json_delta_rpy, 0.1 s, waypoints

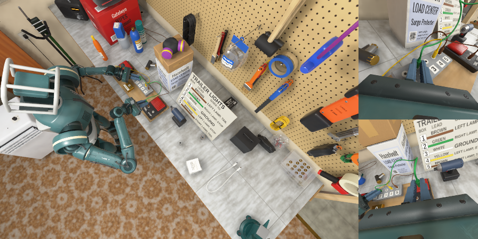R 483 -68 245, 80 29 -52, 33 -94 -3, 11. L 484 231 79, 84 -40 -36, -43 -90 0, 11. Base. Camera 528 -578 1274, 11 30 -95, 94 -34 0

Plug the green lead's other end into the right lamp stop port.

{"right": {"position": {"x": -0.2, "y": 0.3, "z": -0.5}, "grip": 0.00}, "left": {"position": {"x": 0.1, "y": 1.0, "z": 1.1}, "rotation": {"roll": 0.1, "pitch": -0.1, "yaw": 0.1}, "grip": 0.22}, "base": {"forward": 0.0, "left": -0.4, "turn_left": 0.0}}
